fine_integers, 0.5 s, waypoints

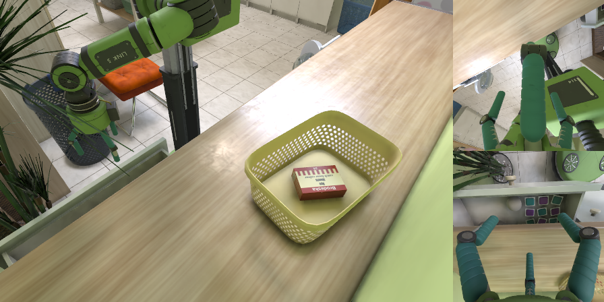R 244 -543 1002, 0 0 -100, -50 87 0, 102. L 345 76 1343, 0 0 -100, 0 -100 0, 102. Camera 807 -702 1533, -45 51 -73, 74 67 2
24380,-54327,100157,-8124,30333,58,10199,34545,7609,134284,-31414,16,-19,10200

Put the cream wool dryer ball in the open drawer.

done
